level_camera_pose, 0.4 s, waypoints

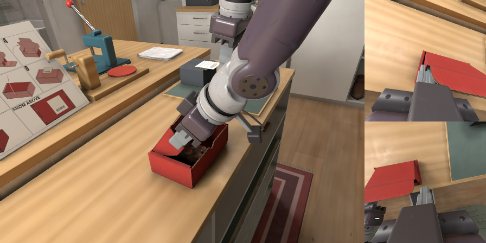R 87 200 538, -11 98 16, 54 -8 84, 0. L -30 292 392, -53 77 36, 48 -7 88, 2. Base. Camera 407, -4 53 84, 100 7 0
R522550384489598516554492584000 L493573348447577536548493588002 B500500500

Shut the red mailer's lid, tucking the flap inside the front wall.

R511550368493597478552522582000 L493574348448577535548492588000
